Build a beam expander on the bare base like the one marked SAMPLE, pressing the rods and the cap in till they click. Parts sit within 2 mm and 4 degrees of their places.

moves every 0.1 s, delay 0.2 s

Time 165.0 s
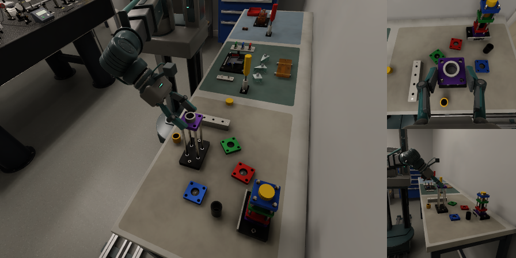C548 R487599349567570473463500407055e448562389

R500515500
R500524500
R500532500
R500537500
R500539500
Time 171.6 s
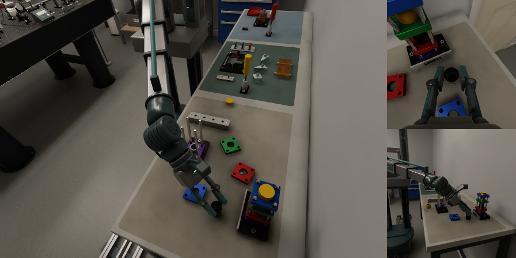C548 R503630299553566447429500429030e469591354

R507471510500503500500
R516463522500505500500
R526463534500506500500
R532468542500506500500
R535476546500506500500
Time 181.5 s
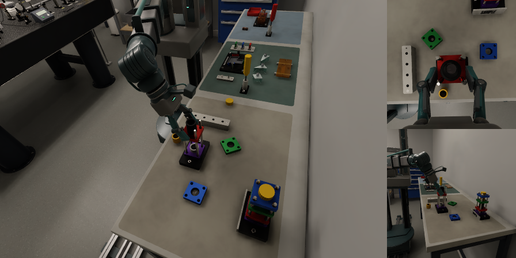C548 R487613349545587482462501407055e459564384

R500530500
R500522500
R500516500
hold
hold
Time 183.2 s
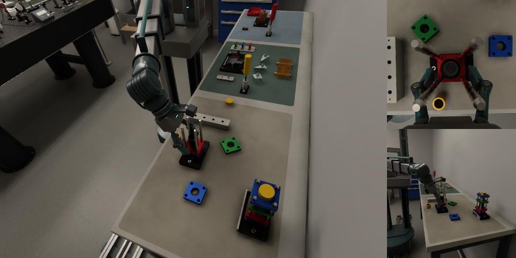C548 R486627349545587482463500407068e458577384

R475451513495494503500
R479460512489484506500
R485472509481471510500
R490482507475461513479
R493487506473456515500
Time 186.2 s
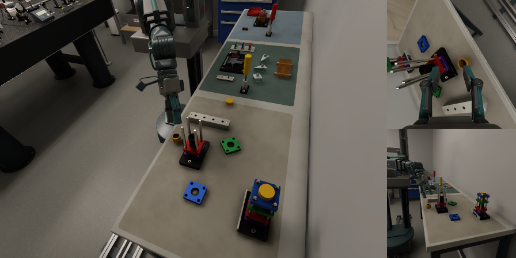C548 R473620367505578438442553562047e465576427

R499515500494463540500
R499511500496471532500
R500507500498483519500
hold
hold
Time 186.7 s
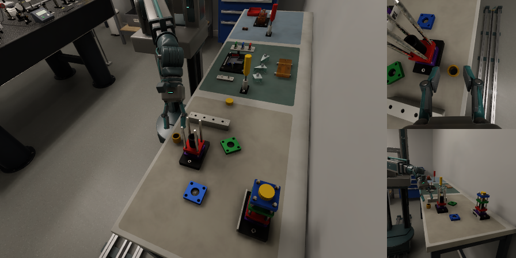C548 R473626367497573431401507511047e469584431

hold
R499507495500500500500
R499514490
R499520489
R500520492
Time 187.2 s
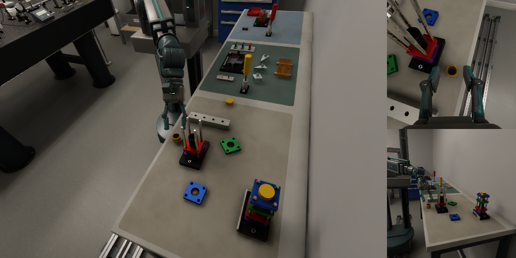C548 R473628367496572431400500506047e469585430

R500516497
R500512499
hold
R500503500
hold
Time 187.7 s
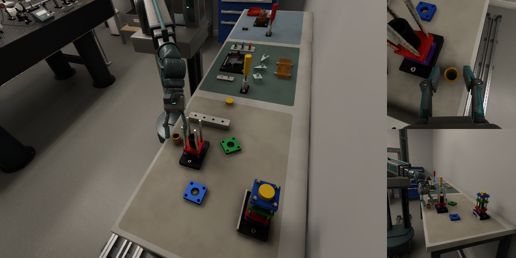C548 R473635364496572431400500506047e469591427

R500500500500500500460
R500500500500500500460
R500500500500500500460
R500500500500500500460
R500500500500500500467
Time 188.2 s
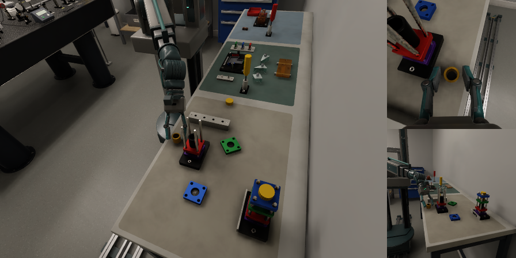C548 R473636364496572431400500506039e469592427

hold
R500498500
R502488501500499500500
R506478502
R520473507500497500500
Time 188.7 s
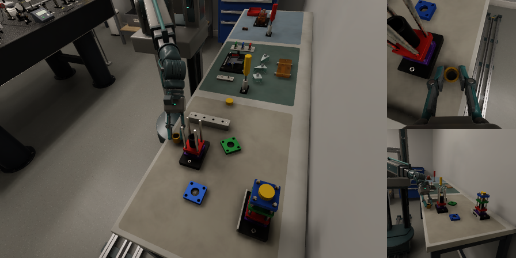C548 R473636364496572431400500506029e469592427

R535476511500496500500
R550486513500494500500
R559496511500494500500
R563503503500494500500
R564505494500494500500
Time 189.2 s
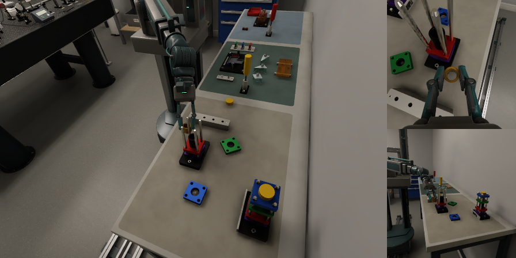C548 R486626367500572431400500500028e476584430

R562505485500493500500
R558505481500494499500
R547504481500495499500
R534503485500496499500
R518501491
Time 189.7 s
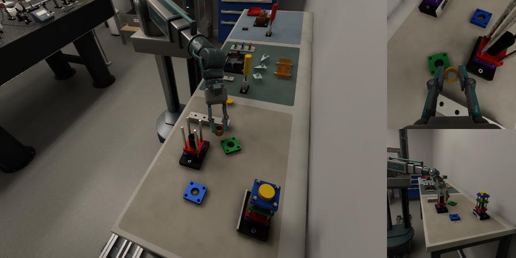C548 R513628362506572431400500491028e497585425

R508500497
hold
hold
hold
R501503492
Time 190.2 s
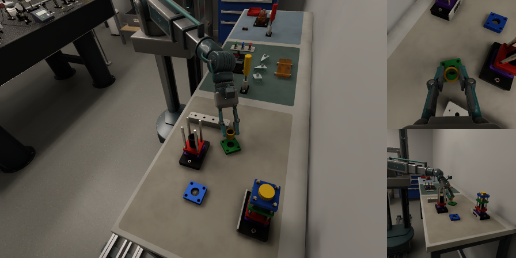C548 R520629359508572431401500488028e503586420

R502506485
R502509485
R501509491
R500508497
R500507499
R500507500
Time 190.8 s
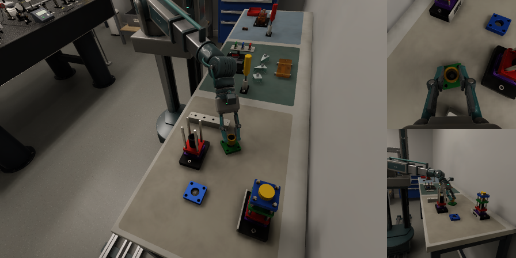C548 R520632355508572431401500488028e504588416

R500507500
hold
hold
hold
R499501500500500500514
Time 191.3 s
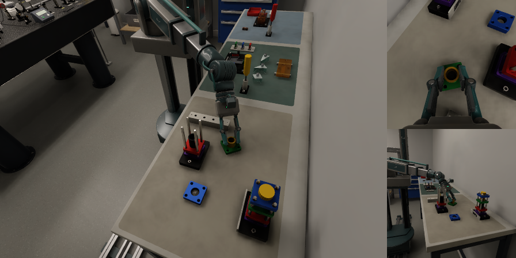C548 R521634355508572431401500488029e504591416

hold
hold
hold
hold
hold
R500495502500498500531
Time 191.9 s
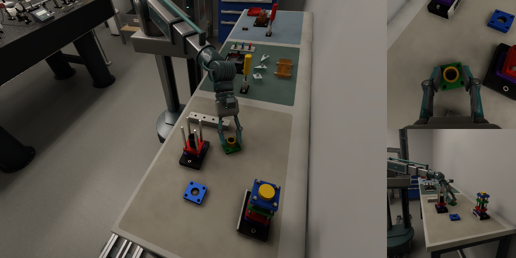C548 R520635355508572431401500488043e504591416

R500487505500495500500
R499479507500491500500
R498476508500486500500
R498480506500487500500
R499489503500491500500
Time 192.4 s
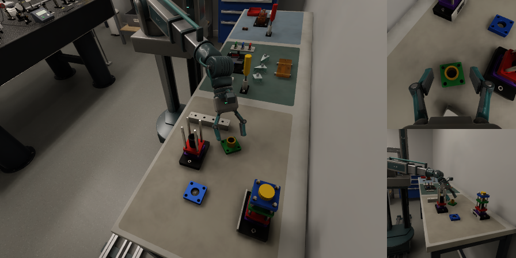C548 R520630356513572432402500481074e502588417

hold
hold
hold
R501507496
R502515492
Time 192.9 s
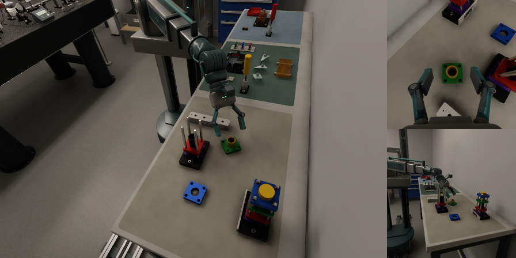C548 R520626357520572434404500471074e497584418

R502523490
R502527491
R501525495
R501519498
R500513500
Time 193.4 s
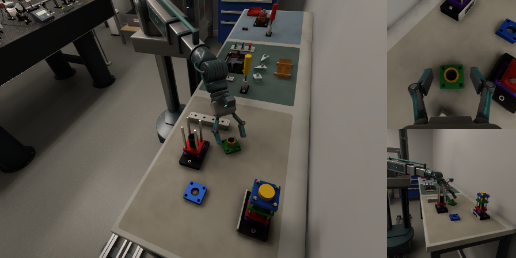C548 R520634354520572434404500471074e498589415

R500509500
hold
hold
hold
R500500501500500500460
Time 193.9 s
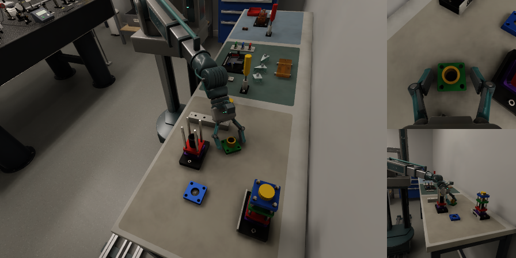C548 R520639354520572433404500471074e498595414

R501500500500500500460
R501500500500500500460
R500500500500500500460
R500500500500500500460
R500500500500500500490
R500500500500500500490
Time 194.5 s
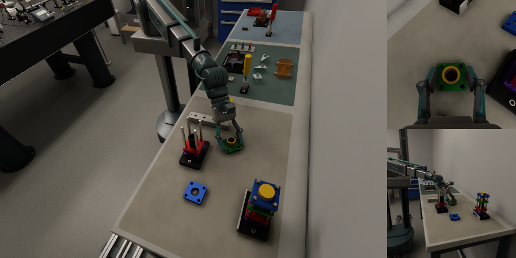C548 R521639354520572433404500471055e499595414

R500500500500500500490
R500493500500501500500
R499481500500504500500
R498464500500509500500
R496448499500514500500
R492438498500517500500
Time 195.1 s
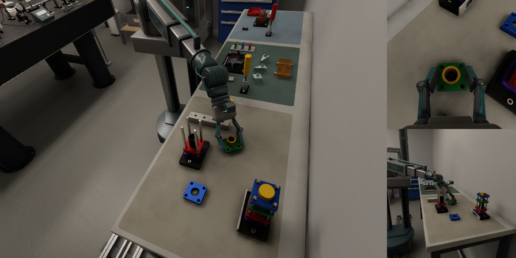C548 R521637354519572433404500473055e499593414

R488435497500519500500
R482436496499520500500
R475439494499520500500
R465446492499520500500
R454456490500520500500
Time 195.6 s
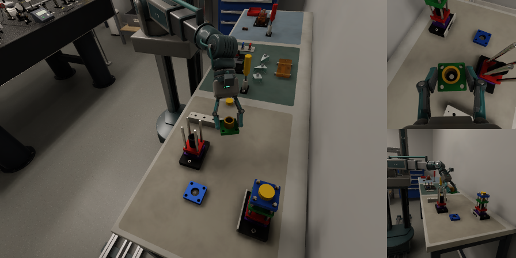C548 R517611353502572431400500497055e504571415

R448470488500519501500
R446484488500518501500
R455499490500515501500
R471512494500511500500
R487516497500507500500
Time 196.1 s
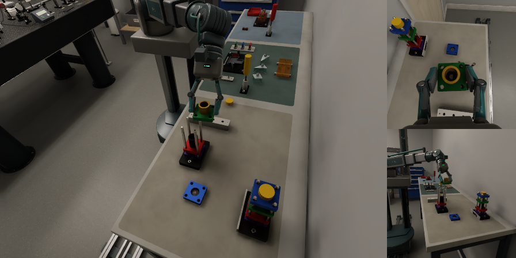C548 R497593349482572433404500527055e497556410

R496512499
R499504500
hold
hold
hold
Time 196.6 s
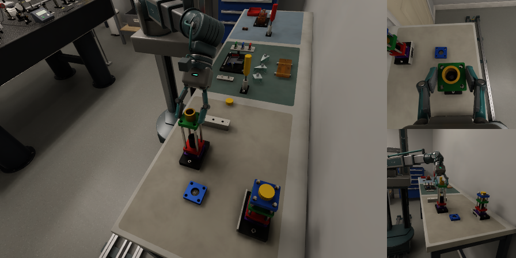C548 R489597348474572436407500537055e494560407

R500503499
R500506499
R500508499
R500507500
R500507500
R500507500
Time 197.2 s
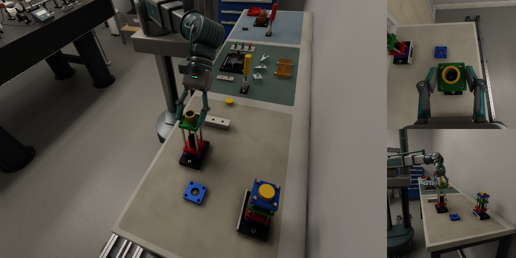C548 R489599348475572436407500537055e494561407

R500505500
hold
hold
hold
R500508500
R500516500
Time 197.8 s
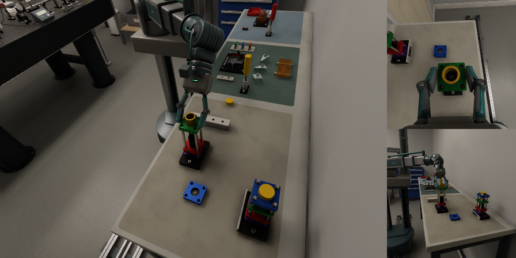C548 R489602348474572436407500537055e494563407

R500523500
R500526500
R500525500
R500521500
R500515500
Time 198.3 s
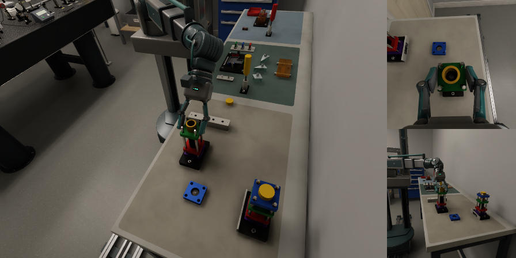C548 R489610348474572436407500537055e494569407

R500510500
R500506500
hold
hold
R500502500500500500513
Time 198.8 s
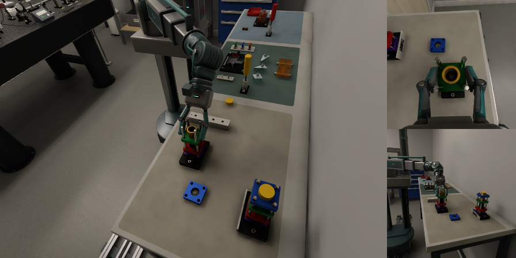C548 R489615348474572435407500537055e494575407

hold
hold
hold
hold
hold
R500493500500500500505
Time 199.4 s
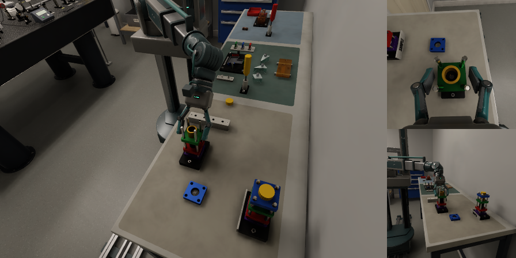C548 R489616348474572435407500537068e494575407

R500482500501501500500
R499467499503501499500
R498453496505501498500
R495451489507501497500
R490460481506501497500
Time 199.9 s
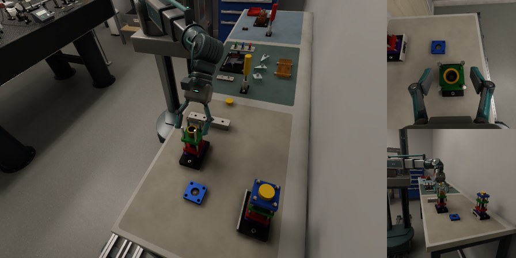C548 R489608347474573437407500538073e494570407

R486483472506501498500
R483509463507501498500
R486529457507501497500
R492539454508501497500
R502541454508501497500
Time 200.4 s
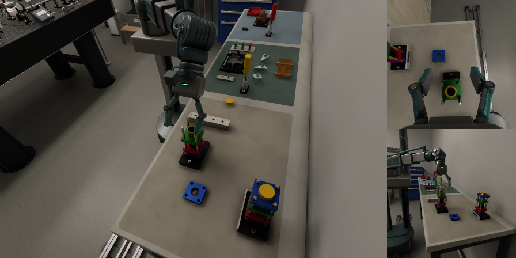C548 R484599337477581446408500539073e490556394

R511542455508501497500
R517544459507501497500
R518546465507501497500
R514544475506501497500
R509536485505501498500
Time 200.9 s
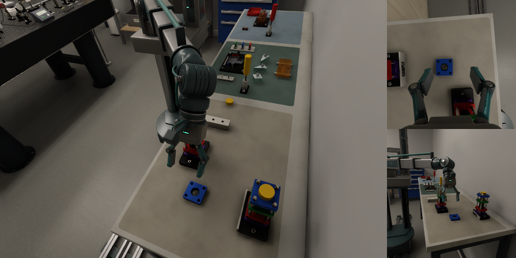C548 R486618317480588456409500541073e489567368

R504525494504501498500
R502512498502500499500
hold
hold
hold
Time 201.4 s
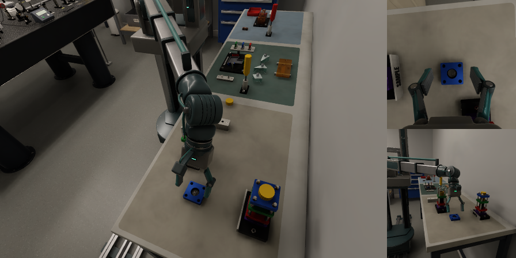C548 R489630311482591462409500542073e492578357

R500508500
R499517500
R499521500
R500519499
R500515500
R500511500
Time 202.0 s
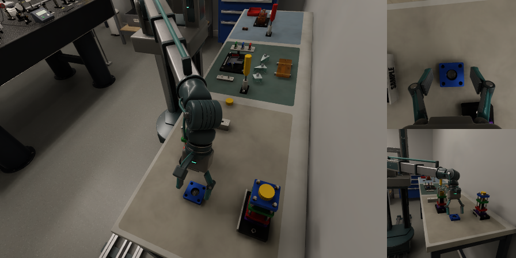C548 R488635311482591462409500541073e492582357

R500506500
hold
hold
R500500500500500500460
R500500500500500500460
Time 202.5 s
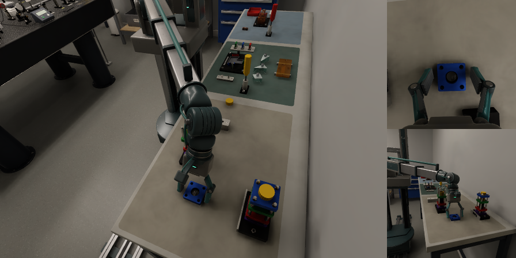C548 R488639311482591462409500541073e492586357

R500500500500500500460
R500500500500500500460
R500500500500500500460
R500500500500500500490
R500493500500500500490
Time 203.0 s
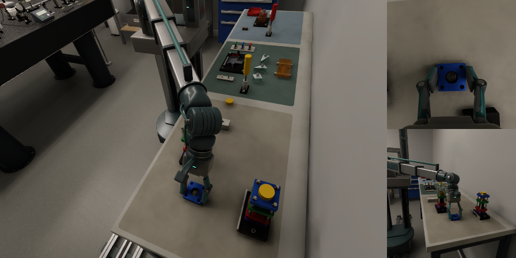C548 R489639311482591462409500541055e492586357

R500481500500500500490
R500465502
R500450504500499500500
R500440508
R500436513500498500500
